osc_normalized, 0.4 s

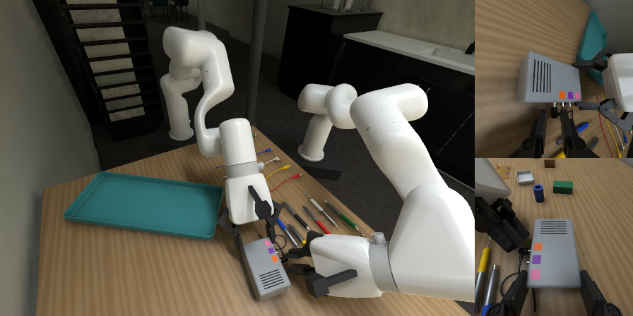R 671 111 936, 62 33 -71, 48 -88 0, 70. L 707 210 943, -20 -71 -67, -70 -37 60, 21. Camera 938 95 1413, -74 -10 -66, -18 98 5

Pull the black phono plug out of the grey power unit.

[0.019, -0.035, 0.000, 0.000, 0.000, 0.000, -0.34, -0.003, -0.011, -0.011, 0.000, 0.000, 0.000, 0.52]
